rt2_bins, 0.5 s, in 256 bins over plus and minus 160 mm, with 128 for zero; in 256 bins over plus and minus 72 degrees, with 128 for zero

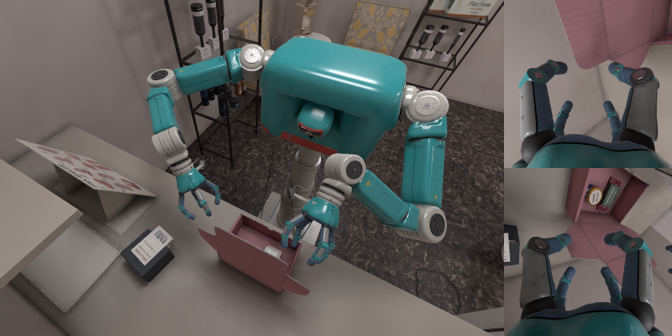R 519 -181 1084, 26 57 -78, 38 68 63, 66, tips 0 -40 123, 39 0 123, 0 40 123, -39 0 123. L 531 116 1162, 84 -6 -53, -49 -49 -72, 79, tips 0 46 123, 46 0 123, 0 -46 123, -46 0 123. Base. Camera 747 93 1696, -55 -28 -79, -47 88 1

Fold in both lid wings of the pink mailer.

0 178 130 128 128 115 154 121 128 128 128 128 128 128 128 128 128 128 128 128 161 83 160 103 99 147 95 128 128 128 128 128 128 128 128 128 128 128 128 128 128 128
